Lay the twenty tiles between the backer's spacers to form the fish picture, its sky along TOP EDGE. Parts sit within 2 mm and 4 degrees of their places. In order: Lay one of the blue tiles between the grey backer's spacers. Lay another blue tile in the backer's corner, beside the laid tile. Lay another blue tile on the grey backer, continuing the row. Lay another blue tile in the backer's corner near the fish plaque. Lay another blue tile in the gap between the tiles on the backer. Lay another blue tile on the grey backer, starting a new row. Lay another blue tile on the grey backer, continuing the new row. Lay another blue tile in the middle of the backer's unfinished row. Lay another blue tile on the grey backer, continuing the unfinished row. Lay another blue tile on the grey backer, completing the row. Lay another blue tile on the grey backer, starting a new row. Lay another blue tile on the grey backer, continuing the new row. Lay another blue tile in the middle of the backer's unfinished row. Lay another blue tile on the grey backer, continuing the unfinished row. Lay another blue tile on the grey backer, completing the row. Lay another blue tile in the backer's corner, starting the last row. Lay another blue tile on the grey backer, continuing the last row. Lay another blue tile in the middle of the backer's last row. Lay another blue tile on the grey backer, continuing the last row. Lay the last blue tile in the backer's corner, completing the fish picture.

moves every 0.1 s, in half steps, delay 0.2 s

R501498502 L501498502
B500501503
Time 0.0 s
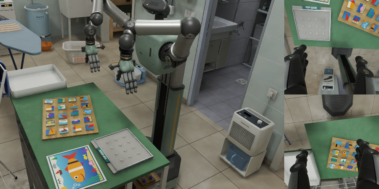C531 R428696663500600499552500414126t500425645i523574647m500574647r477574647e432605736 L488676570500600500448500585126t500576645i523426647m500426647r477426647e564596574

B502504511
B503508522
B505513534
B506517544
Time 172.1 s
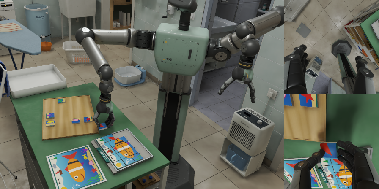C531 R462737559496600492587508549033t500473645i523523646m500523646r477523646e428633619 L622659529500600500402500520126t500576645i523426647m500426647r477426647e670579588

R539498489501402496500
R540502490501402496500
R539504489501402496500e520490460
R535508491502410497500
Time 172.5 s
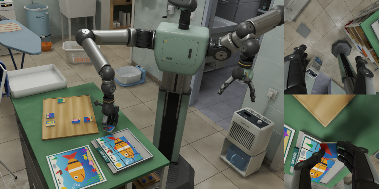C531 R471736556505600492532506595033t500473645i523523646m500523646r477523646e429633617 L621658529500600499402500520126t500576645i523426647m500426647r477426647e671578587

R532510492502420497500
R525508494501440498500
R517506498501460498500
R510504500501478498500
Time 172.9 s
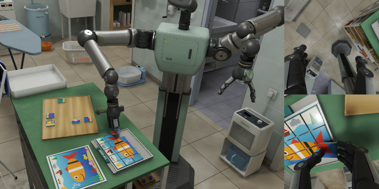C531 R478738554510599499472504596033t500473645i523523646m500523646r477523646e434632608 L622658529500600500402500520126t500576645i523426647m500426647r477426647e671578587

R504502501500490500500
hold
R500500503500498500500
hold
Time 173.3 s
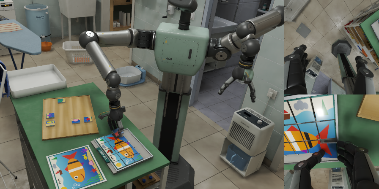C531 R481740553511599503447503585033t500473645i523523646m500523646r477523646e436632604 L622658529500600499402500520126t500576645i523426647m500426647r477426647e671578587

hold
hold
R499508504
R498516506
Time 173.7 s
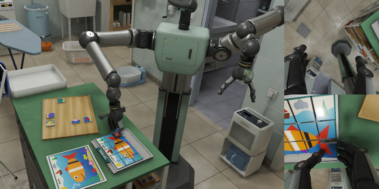C531 R481740553511599503446503584033t500473645i523523646m500523646r477523646e436632604 L622658529500600500402500520126t500576645i523426647m500426647r477426647e671578587

R499516504500498500500
R499512502
R500506500
R500502497
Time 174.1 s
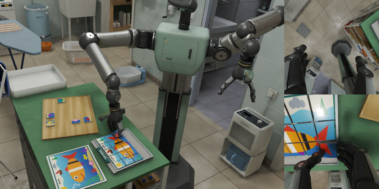C531 R481743554511599503446503584033t500473645i523523646m500523646r477523646e436633604 L622658529500600500402500520126t500576645i523426647m500426647r477426647e671578587

R501500496
R500498497t500511497i500496499m500495499r500496499
Rt500504499i500499500m500498500r500498500
Rt500499500i500501500m500501500r500501500
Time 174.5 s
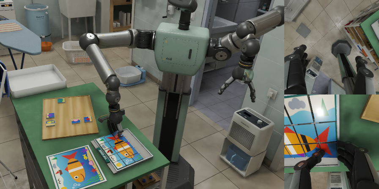C531 R481744553510599503446503584033t500473645i523523646m500523646r477523646e437634603 L622658529500600500402500520126t500576645i523426647m500426647r477426647e671578587

R502498501
Rt500499500i500501500m500501500r500501500
Rt500498500i500501500m500501500r500502500
Ri500503500m500504500r500504500
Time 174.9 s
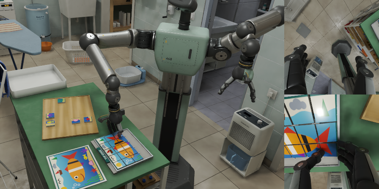C531 R481744553510599503446503584034t500472645i523524646m500524647r477524647e437634603 L622658529500600500402500520126t500576645i523426647m500426647r477426647e671578587

Rt500499500i500503500
Ri500503500
hold
hold
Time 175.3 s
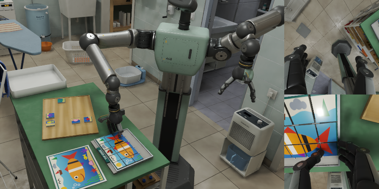C531 R481744553511599503446503584039t500470645i523527646m500527647r477527647e437634603 L622658529500600500402500520126t500576645i523426647m500426647r477426647e671578587

R500486503
R499474504500502500500
R486468515500508500500e490482520
R471468528500516500500e476484542
R449472547497530500500
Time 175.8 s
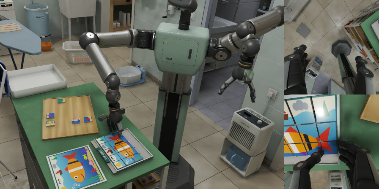C531 R481741553511599503446503584040t500470645i523528646m500527647r477528647e436633604 L622658529500600500402500520126t500576645i523426647m500426647r477426647e671578587

R430478562496540502500e452520602
R417490575498546503500
R409496579498550503500
R408498581498552503500
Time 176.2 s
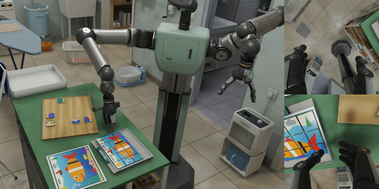C531 R470736562510599499465505593040t500470645i523528646m500528647r477528647e428633620 L622659529500600500402500520126t500576645i523426647m500426647r477426647e671579588

R409498582498552503500
R412498579498552503500
R412498579499552504500
R411498580499552504500
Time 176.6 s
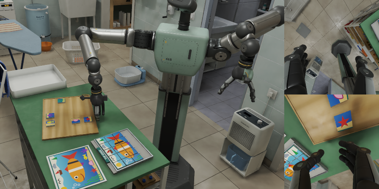C531 R449735579507600493503507600040t500470645i523528646m500528647r477528647e422640649 L621658530500600500402500520126t500576645i523426647m500426647r477426647e670579588

R412498579499552504500e519518593
R411500580501552506500e522506580
R411500580501552506500e520488569
R411498580501552506500e521480559
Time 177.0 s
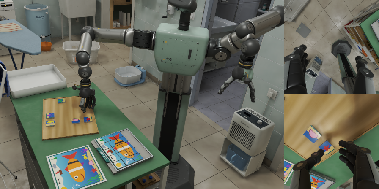C531 R429735596502599490541508591040t500470645i523528646m500528647r477528647e425647674 L621658530500600500402500520126t500576645i523426647m500426647r477426647e670579587

R412496579501552506500e517478546
R409500579501552506500
R410508577501550506500
R418516571501548506500
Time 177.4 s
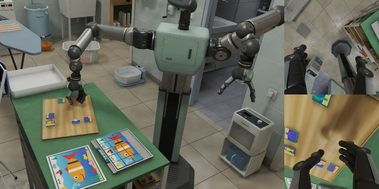C531 R409735613495599491573510567040t500470645i523528646m500528647r477528647e430643688 L621658529500600499402500520126t500576645i523426647m500426647r477426647e670578587

R428522564502544504500
R448520548502532504500e502506501
R466514532500520503500
R483510519502512501500
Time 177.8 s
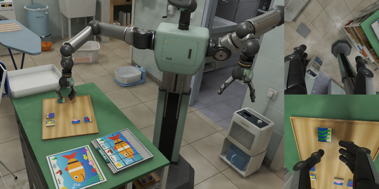C531 R390739629490599495592511537040t500470645i523528646m500528647r477528647e432642692 L621658530500600499402500520126t500576645i523426647m500426647r477426647e670579587

R494506511502506501500
hold
R500498503
hold
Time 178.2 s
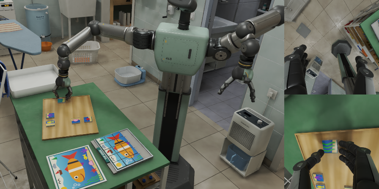C531 R385742634489599497596512527040t500470645i523528646m500528647r477528647e432643692 L621658529500600500402500520126t500576645i523426647m500426647r477426647e670579587

hold
hold
R502508501
R502516501
R502518501
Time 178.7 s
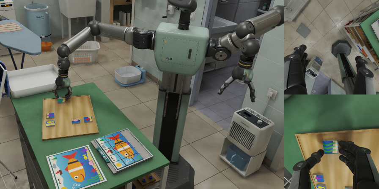C531 R384742634488599497596512527040t500470645i523528646m500528647r477528647e432643692 L621658529500600499402500520126t500576645i523426647m500426647r477426647e670578587

R502516504
R502510501
R502506501t500502500i500499500m500498500r500498500
Rt500505500i500495500m500495500r500495500
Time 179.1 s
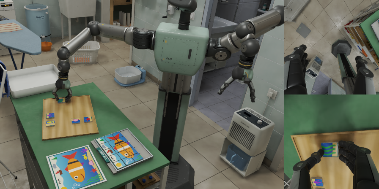C531 R384747634488599497596512527040t500470645i523528646m500528647r477528647e431643691 L621658529500600500402500520126t500576645i523426647m500426647r477426647e670578587

hold
Rt500505500i500495500m500498500r500499500
R502500501t500505500i500501500m500501500r500501500
Rt500503500
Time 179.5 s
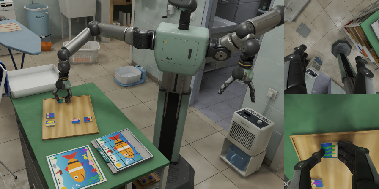C531 R384747634488599497596512527034t500473645i523525647m500525647r477525647e431643690 L622658529500600499402500520126t500576645i523426647m500426647r477426647e670578587

Rt500505498i500497499m500496499r500496499
Rt500509497i500492498m500492498r500492498
Rt500513496i500491498m500490498r500491498
Rm500492498
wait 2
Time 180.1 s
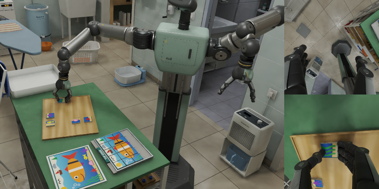C531 R384747634488599497596512527033t500474645i523524646m500524647r477524646e431643690 L621658529500600500402500520126t500576645i523426647m500426647r477426647e670578587

R502486501
R506472499
R517458488
R531452476498498499500e505504509
R554458459498496499500
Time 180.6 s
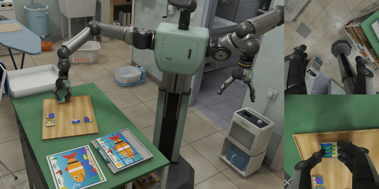C531 R385744633488599497596512527033t500474645i523524646m500524646r477524646e432642691 L621658529500600500402500520126t500576645i523426647m500426647r477426647e670578587

R572470442498496499500
R586484427500494497500e483488469
R591494424500494497500
R595498422500494497500
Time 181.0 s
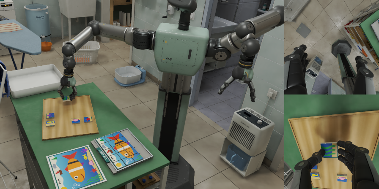C531 R395736625489599495595512529033t500474645i523524646m500524646r477524646e432643692 L621658530500600499402500520126t500576645i523426647m500426647r477426647e670579587

R595500422497494498500
R595498422497494498500
R595498422498494496500
R595498422498494496500
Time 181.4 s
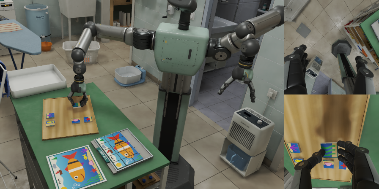C531 R418736605491599494594510534033t500474645i523524646m500524646r477524646e427642681 L621658529500600500402500520126t500576645i523426647m500426647r477426647e670579587

R595498422498494499500
R595498422498494499500
R595498422498494496500e493504391
R594498423498494496500e501498387
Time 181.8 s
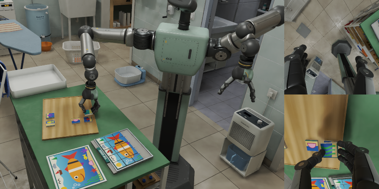C531 R438736588493599493592509538033t500474645i523524646m500524646r477524646e423643662 L621658529500600499402500520126t500576645i523426647m500426647r477426647e670579587

R592496422497494498500
R595498422497494498500
R594498423498494496500e531496378
R595498422500494497500e539490381
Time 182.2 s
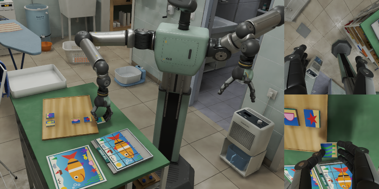C531 R459736570495599491591508542033t500474645i523524646m500524646r477524646e423643638 L621658529500600499402500520126t500576645i523426647m500426647r477426647e670579587

R594498421498494499500e549482381
R595500422497494498500e556488387
R592498422497494498500e560494399
R594498423498494496500
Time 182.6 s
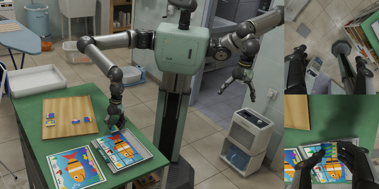C531 R479736553498600490589507546033t500474645i523524646m500524646r477524646e431642612 L621658529500600499402500520126t500576645i523426647m500426647r477426647e671578587

R593498425498494496500
R594500423498494496500
R592502422498494499500
R585508429498494499500
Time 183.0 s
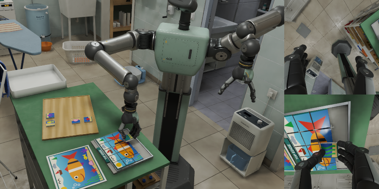C531 R500736535501599489587505550033t500474645i523524646m500524646r477524646e446641591 L622658529500600499402500520126t500576645i523426647m500426647r477426647e671579588

R575512439497494498500e578508444
R557510455
R536504470
R519504485498498499500
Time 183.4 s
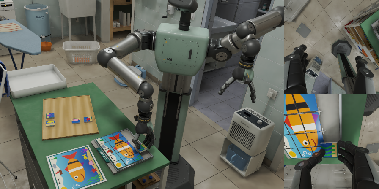C531 R518738520502599489585504553033t500474645i523524646m500524646r477524646e464643576 L622659529500600500402500520126t500576645i523426647m500426647r477426647e671579588

R509502495
hold
R499498502
hold
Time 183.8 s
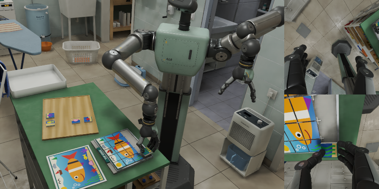C531 R522739517503599488584504554033t500474645i523524646m500524646r477524646e470644573 L622658529500600499402500520126t500576645i523426647m500426647r477426647e671579588

hold
hold
hold
R498498503
hold
R498498503
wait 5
Rt500515495i500494499m500494499r500494499
hold
R499500504
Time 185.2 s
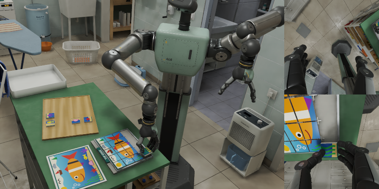C531 R522739517503599488584504554033t500474645i523524646m500524646r477524646e470644573 L622658529500600500402500520126t500576645i523426647m500426647r477426647e671579588

R501510506501502498500
R500518507503504500500
R501518506503502500500
R499514504
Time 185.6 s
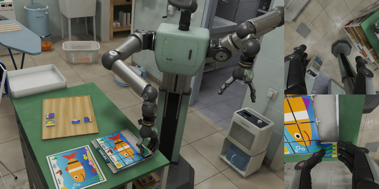C531 R522741517503599489585503553033t500474645i523524647m500524647r477525647e470645573 L622658529500600500402500520126t500576645i523426647m500426647r477426647e671579588

R496508505
R493502502
R493498502
R495498504t500511497i500494499m500494499r500494499
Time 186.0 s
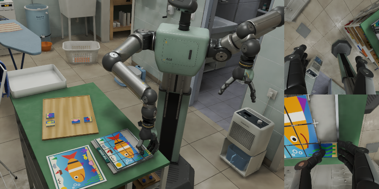C531 R522744518503599490585503553033t500474645i523524647m500524647r477525647e470647573 L622658529500600500402500520126t500576645i523426647m500426647r477426647e671579588

Rt500504499i500498500m500498500r500498500
R498498503t500499500i500501500m500501500r500501500
hold
Rt500499500i500501500m500501500r500501500
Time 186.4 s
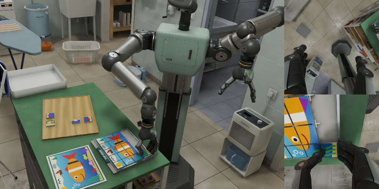C531 R521744517503599490585503553034t500474645i523525647m500525647r477525647e470647573 L622658529500600500402500520126t500576645i523426647m500426647r477426647e671579588

Rt500498500i500502500m500502500r500502500
Rt500497500i500503500m500503500r500503500
Rt500498500r500502500
hold
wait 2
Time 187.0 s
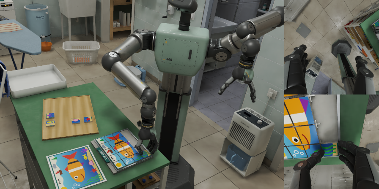C531 R521744518503599490585503553039t500471645i523528647m500528647r477528647e470647573 L622658529500600500402500520126t500576645i523426647m500426647r477426647e671579588

hold
R498488503
R496476505
R485468513500494500500
R469468527500486500500
R446474544500478503500
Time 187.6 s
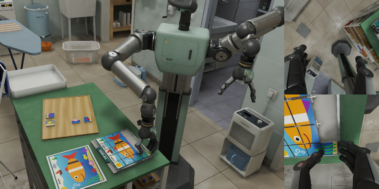C531 R521741518503599490585503553040t500471645i523528647m500528647r477528647e469646574 L622658529500600500402500520126t500576645i523426647m500426647r477426647e671579588

R425480561500470503500
R412490571500466503500e421480560
R406496577502462504500
R406498579502460504500
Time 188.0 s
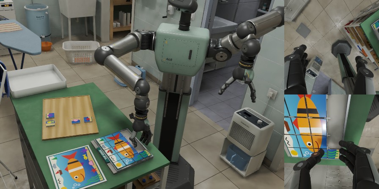C531 R510736526503599490575504566040t500471645i523528647m500528647r477528647e457642581 L622658529500600500402500520126t500576645i523426647m500426647r477426647e671579588

R408500578500460503500
R406498577499460504500
R405498578499460504500
R408498578499462504500
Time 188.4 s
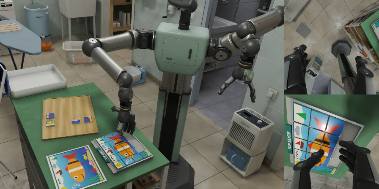C531 R490736543503600491553506585040t500471645i523528647m500528647r477528647e439639598 L622658529500600500402500520126t500576645i523426647m500426647r477426647e671578587

R406498579499462504500e455494604
R406498579499460504500
R408500578499460504500
R406504579499460504500
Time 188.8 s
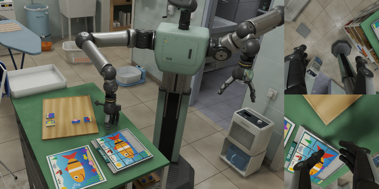C531 R469736560502600491526509596040t500471645i523528647m500528647r477528647e427638622 L622658529500600500402500520126t500576645i523426647m500426647r477426647e671578587

R410506575498460503500
R415516571498462503500
R424522563498468503500
R443520547499476502500
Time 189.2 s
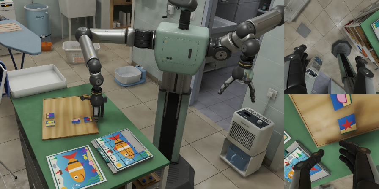C531 R451736574502599490499510599040t500471645i523528647m500528647r477528647e422640648 L621658529500600500402500520126t500576645i523426647m500426647r477426647e671578587

R463514532499482502500e503514535
R481510518
R493506510499496502500
hold
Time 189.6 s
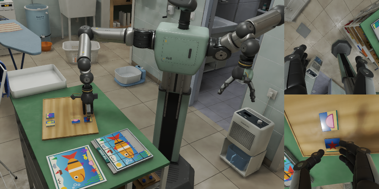C531 R435741587503599489476512596040t500471645i523528647m500528647r477528647e423643663 L621658530500600499402500520126t500576645i523426647m500426647r477426647e671578587

hold
R502498501
hold
hold
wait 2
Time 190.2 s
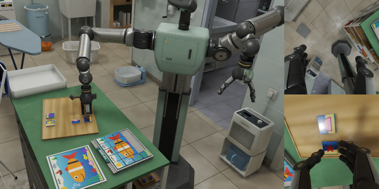C531 R433742588503599488475512596040t500471645i523528647m500528647r477528647e423644664 L621658529500600500402500520126t500576645i523426647m500426647r477426647e670579587

hold
R504498501
R506498499
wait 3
R502506504500498503500
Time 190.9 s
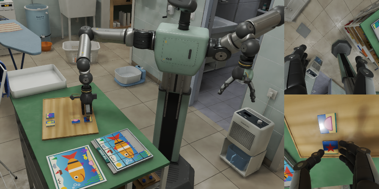C531 R434742588503599488475512596040t500471645i523528647m500528647r477528647e423644664 L621658529500600500402500520126t500576645i523426647m500426647r477426647e670579587

R502514504
R503516502
R502516501
R502512501
R502506504t500502500i500498500m500497500r500497500
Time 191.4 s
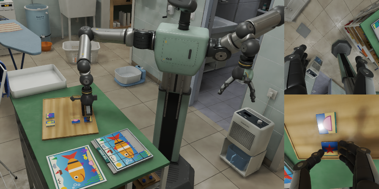C531 R434745588502599489474511596040t500471645i523528647m500528647r477528647e423644663 L621658529500600499402500520126t500576645i523426647m500426647r477426647e670579587

Rt500505500i500494500m500494500r500494500
R503500502
R502502501t500505500i500494500m500494500r500494500
Rt500501499i500499499m500498499r500498499
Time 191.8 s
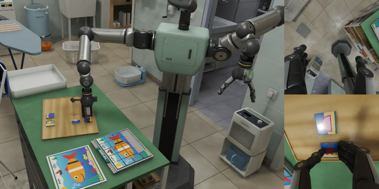C531 R434747588502599488474512596036t500472645i523526647m500526647r477525647e423644662 L621658529500600500402500520126t500576645i523426647m500426647r477426647e670579587

Rt500506498i500497499m500497499r500496499
Rt500512496i500495498m500495498r500494498
Rt500515496i500493498m500493498r500493498
R502500501
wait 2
